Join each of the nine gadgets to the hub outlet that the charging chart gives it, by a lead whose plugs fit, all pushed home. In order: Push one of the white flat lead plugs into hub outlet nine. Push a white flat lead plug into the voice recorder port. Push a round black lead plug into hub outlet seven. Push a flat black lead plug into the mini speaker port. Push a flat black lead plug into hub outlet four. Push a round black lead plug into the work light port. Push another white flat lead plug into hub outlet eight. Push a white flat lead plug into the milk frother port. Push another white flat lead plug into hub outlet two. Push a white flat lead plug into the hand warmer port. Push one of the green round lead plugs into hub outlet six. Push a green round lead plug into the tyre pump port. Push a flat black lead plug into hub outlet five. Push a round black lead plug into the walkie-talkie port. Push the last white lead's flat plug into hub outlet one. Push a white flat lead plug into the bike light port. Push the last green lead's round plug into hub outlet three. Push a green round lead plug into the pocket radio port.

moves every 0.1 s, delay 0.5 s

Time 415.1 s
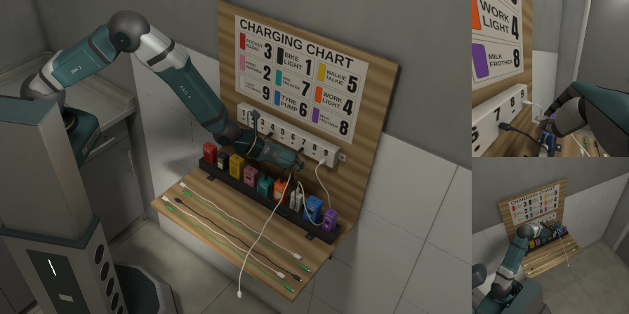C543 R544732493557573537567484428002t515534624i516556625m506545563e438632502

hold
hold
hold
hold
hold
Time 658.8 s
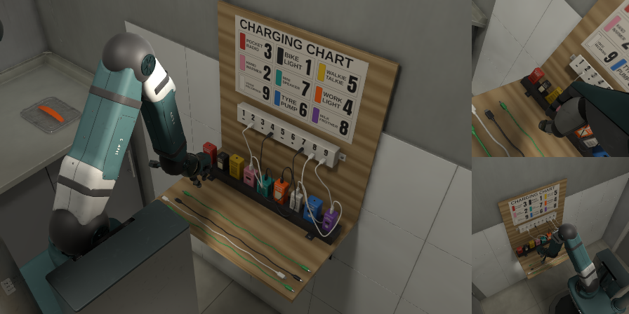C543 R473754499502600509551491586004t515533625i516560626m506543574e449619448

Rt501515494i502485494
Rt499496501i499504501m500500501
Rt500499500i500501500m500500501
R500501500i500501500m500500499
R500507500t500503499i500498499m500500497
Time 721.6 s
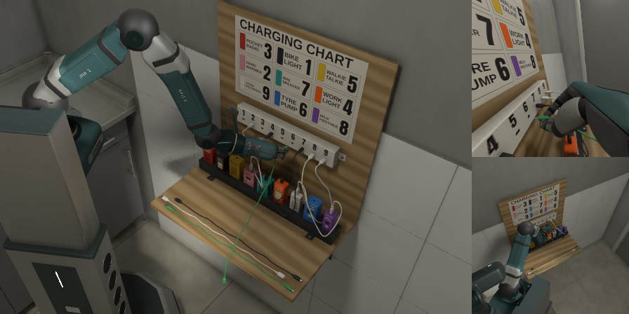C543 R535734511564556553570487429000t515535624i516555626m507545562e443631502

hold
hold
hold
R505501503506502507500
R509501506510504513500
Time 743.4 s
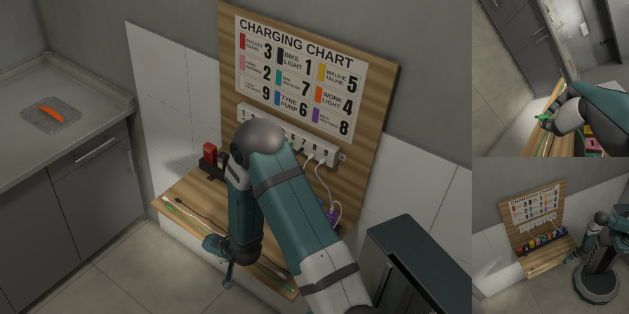C543 R490773446519593531420496560000t515536624i516556626m507545563e511636406

R509488506
R504496503501500499500
R501500501
hold
hold
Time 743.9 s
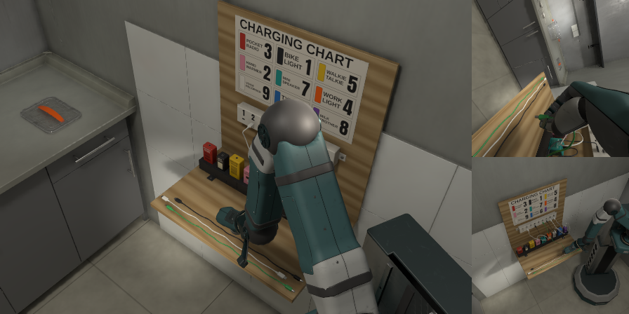C543 R501752454523587544421490560000t515536624i516556626m507545563e522621397

hold
hold
B500500495
B501500481
B503500463
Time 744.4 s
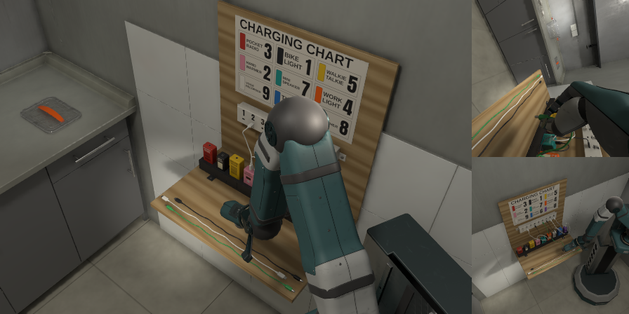C543 R503749456524586546421490560000t515536624i516556626m507545563e524619396

R501500500 B504500447
Rt500509497i502489496 B505500438
B505500434
B505500437
B504500445
B503500460
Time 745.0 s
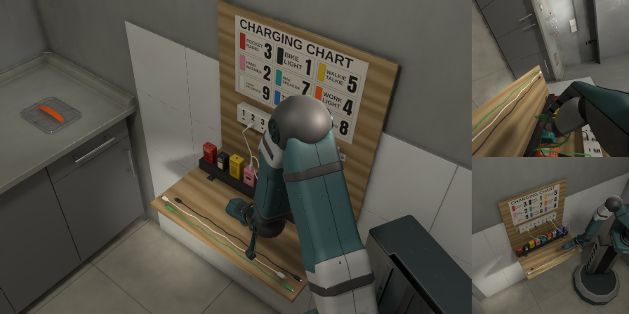C543 R509749459527585544424490564000t515536624i516556626m507545563e526619398

B502500478
hold
R499500500
hold
hold
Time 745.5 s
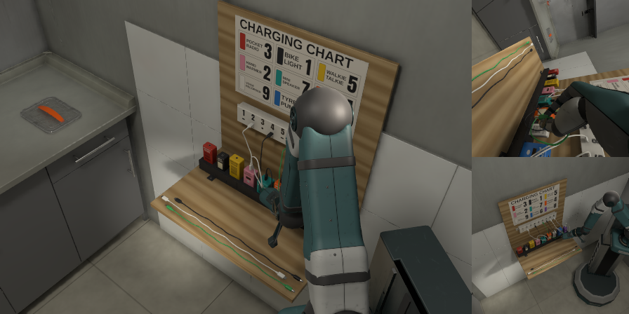C543 R532749466536585537440490580000t515535624i516556626m507545563e535619403

hold
R507497505501501499500
R515493511502502499500
R523490518503504498500
R530487523503505497500
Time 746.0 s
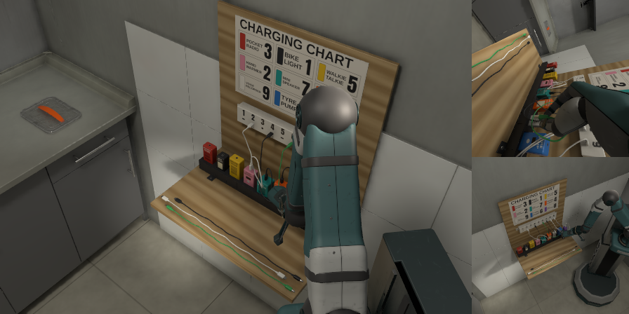C543 R536749467537586536444490582000t515535624i516556626m507545563e537620403

R533486525503505497500
R533488525504504496500
R526499519503503497500
R518511512502502498500
R509515506
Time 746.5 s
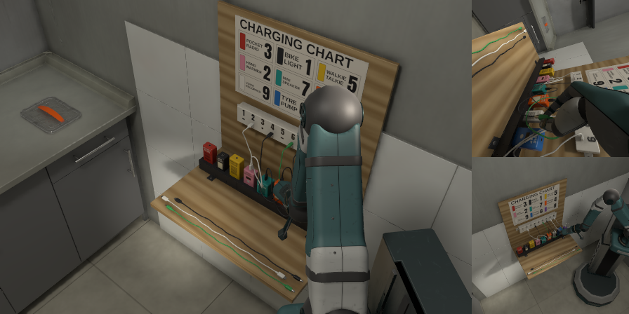C543 R541746471540584537446489583000t515535624i516556626m507545563e539619403

R504513502
R501507499
R500503499
R500501499500500500500
R500500500
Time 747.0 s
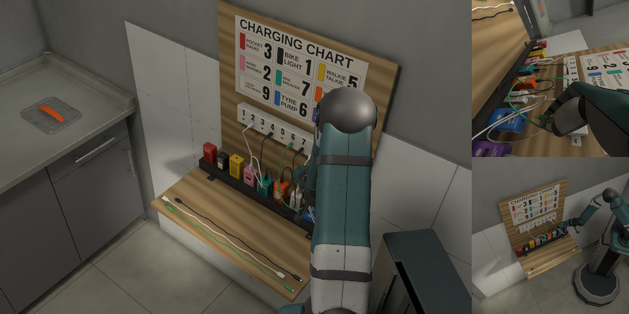C543 R556744482547580538451488586000t515535624i516556626m507545563e545622406

hold
hold
hold
hold
R501505499500501501500t500511497i502487495
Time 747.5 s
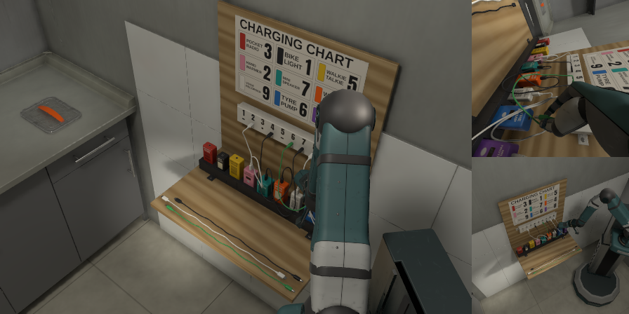C543 R557748483547579538451487586000t515535624i516556626m507545563e546625408

R502510499t500512496
R502509500
R501506500
R500503500
R500502500
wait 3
